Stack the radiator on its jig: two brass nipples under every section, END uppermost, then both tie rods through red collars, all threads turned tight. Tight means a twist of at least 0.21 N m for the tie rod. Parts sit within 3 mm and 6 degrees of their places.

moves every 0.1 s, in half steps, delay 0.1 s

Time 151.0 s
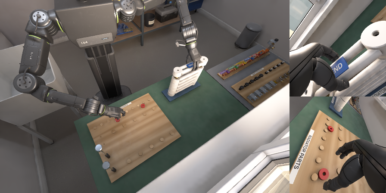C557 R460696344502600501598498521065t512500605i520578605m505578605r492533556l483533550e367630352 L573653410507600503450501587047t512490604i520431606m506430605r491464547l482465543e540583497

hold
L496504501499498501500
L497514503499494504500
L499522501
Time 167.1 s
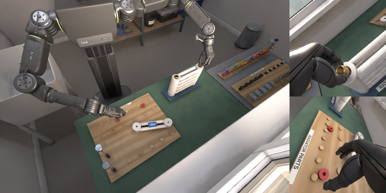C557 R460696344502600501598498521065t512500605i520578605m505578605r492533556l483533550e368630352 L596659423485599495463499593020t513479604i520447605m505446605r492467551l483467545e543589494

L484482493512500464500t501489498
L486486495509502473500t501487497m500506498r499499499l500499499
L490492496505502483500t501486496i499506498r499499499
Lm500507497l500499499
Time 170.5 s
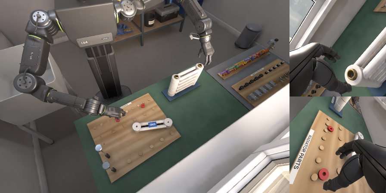C557 R460696344502600501598498521065t512500605i520578605m505578605r492533556l483533550e368630352 L594652422510599505463499593061t512497605i520424606m505424606r492466555l482468549e540580497

L473498474
L451500447500504500500
L428500422
L413500405500506503500
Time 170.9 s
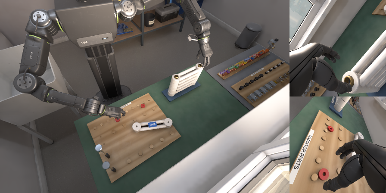C557 R460696344502600501598498521065t512500605i520578605m505578605r492533556l483533550e368630352 L590652417510599505464499593061t512497605i520424606m505424606r492467556l482468550e540580495

L406500398500506503500
L406500398499508501500
L406502398499508501500
L406508398499508501500
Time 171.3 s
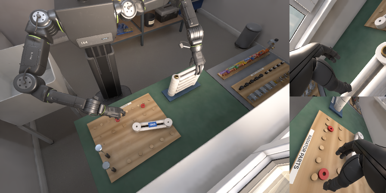C557 R460696344502600501598498521065t512500605i520578605m505578605r492533556l483533550e368630352 L575652400509599505467499594061t512497605i520424606m505424606r492467556l482468550e544583490

L406514398499506501500
L406522398499506501500
L409528401499506501500
L409536404497508500500e511594408
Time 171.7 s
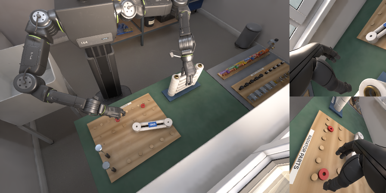C557 R460696344502600501598498521065t512500605i520578605m505578605r492533556l483533550e368630352 L559655382508600504471498596061t512497605i520424606m505424606r492467556l482468550e549597479

L411544405497508500500
L412552407
L415560410499506501500
L418568412500506500500
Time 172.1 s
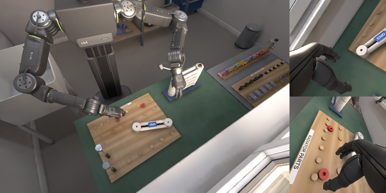C557 R460696344502600501598498521065t512500605i520578605m505578605r492533556l483533550e368630352 L545663366508600503474499597061t512497605i520424606m505424606r492467556l482468550e550613464

L421572415500508500500
L421576415499508501500
L422576417497508500500
L424576418497506500500
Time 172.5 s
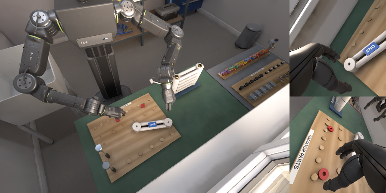C557 R460696344502600501598498521065t512500605i520578605m505578605r492533556l483533550e368630352 L532676351507600503478499598061t512497605i520424606m505424606r492467556l482468550e545627447

L424576418497506500500e443554412
L429570426499506501500e442544419
L441558437e448532433
L460542458499504499500
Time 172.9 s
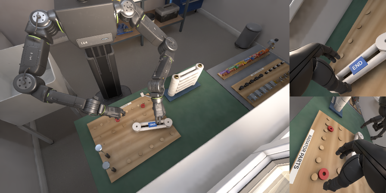C557 R460696344502600501598498521065t512500605i520578605m505578605r492533556l483533550e367630352 L519688337507600502482499598061t512497605i520424606m505424606r492467556l482468550e536636433

L478522479499502499500
hold
hold
hold
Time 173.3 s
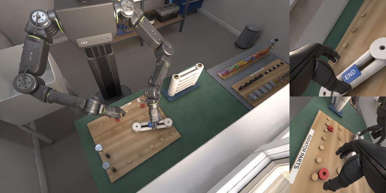C557 R460696344502600501598498521065t512500605i520578605m505578605r492533556l483533550e368630352 L515692333507600502483499599061t512497605i520424606m505424606r492467556l482468550e531639427

hold
hold
hold
L501498501
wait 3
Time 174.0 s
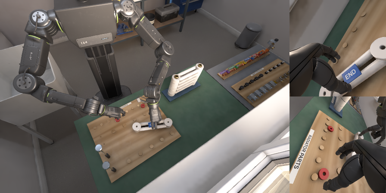C557 R460696344502600501598498521065t512500605i520578605m505578605r492533556l483533550e368630352 L515692333507600502483500599061t512497605i520424606m505424606r492467556l482468550e531639427

L499518504
L499536504
L499554504
L500558503497502500500
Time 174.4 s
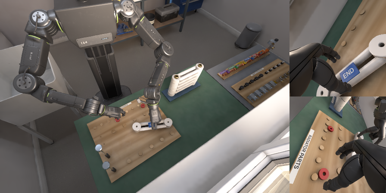C557 R460696344502600501598498521065t512500605i520578605m505578605r492533556l483533550e368630352 L516696333507600502483499599061t512497605i520424606m505424606r492467556l482468550e530640427

L500554503
L499546504
L497528503500500500500
hold
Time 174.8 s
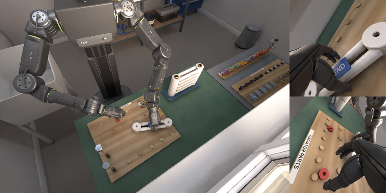C557 R460696344502600501598498521065t512500605i520578605m505578605r492533556l483533550e368630352 L516705333507600501484500599061t512497605i520424606m505424606r492467556l482468550e528643427

hold
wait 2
Lt500497500i500504500m500505500
hold
Lt500497500m500505500
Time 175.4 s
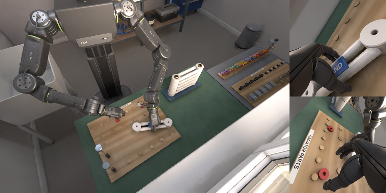C557 R460696344502600501598498521065t512500605i520578605m505578605r492533556l483533550e368630352 L515706333507600501484500599059t513497605i520425606m505425606r492467556l482468550e527644427

Lt500497500i500504500m500505500
Lt500497500i500504500m500500499
Lt500497500i500504500
Lt500497500i500498500m500499500
Lt500497500i499502500m500503500r500500499
Lt501488499i499507499m500508499r500500498l500499499
L500494500t501479497i499512499m500511498r500500497l501500498
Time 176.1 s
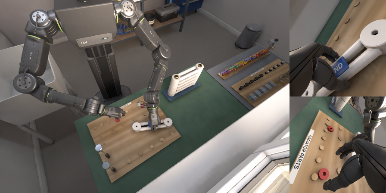C557 R460696344502600501598498521065t512500605i520578605m505578605r492533556l483533550e368630352 L515706333507600501484500599050t513492605i520430606m505429605r492467555l482468550e527644427

L499474501t501476496i499512499m500511498l501499498
L500446503t501475495i499513498m500513497r500500497l501500498
L503412506499498499500l500500498
L506386511499496499500r500500498l500500498
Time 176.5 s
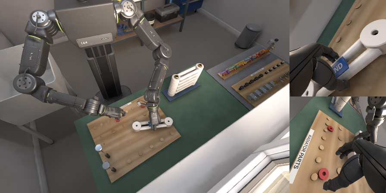C557 R460696344502600501598498521065t512500605i520578605m505578605r492533556l483533550e367630352 L516702333507600501484500599047t513490605i520431605m506431605r492467552l483467547e528643428

L512370522500494500500r500500498l500500498e543452513
L519364532500492500500e547446518
L526362539501490501500r500500498l500499498e547444523
L531366546501488501500e543446528
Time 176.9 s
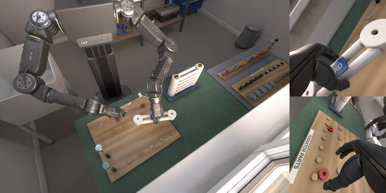C557 R460696344502600501598498521065t512500605i520578605m505578605r492533556l483533550e367630352 L518681337507600501480501598046t512490605i520431605m506431605r492467550l482467545e535636431

L539374557501486501500e543446539
L548386571501486499500r500499499l500499499e548434554
L561406587501486499500e551426574
L570424598500486500500e545426591
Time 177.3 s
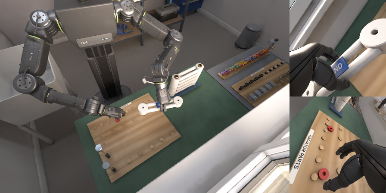C557 R460696344502600501598498521065t512500605i520578605m505578605r492533556l483533550e367630352 L525661346507600501472501596046t512490605i520431605m506431605r492466548l482465543e543627438

L575448606501486501500e537432608
L578464612501486501500t502475495m499513497r499499499e526432614
L581478615501486501500
L583486616500486500500
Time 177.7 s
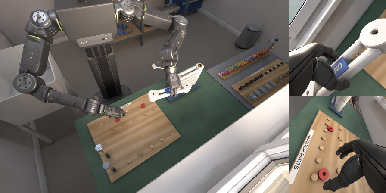C557 R460696344502600501598498521065t512500605i520578605m505578605r492533556l483533550e367630352 L539653364507600502465500594046t513490605i520431605m506431605r492465547l482465543e550615455

L583490616500486500500
L580492616501488499500
L580492616501488499500
L581492615500488500500
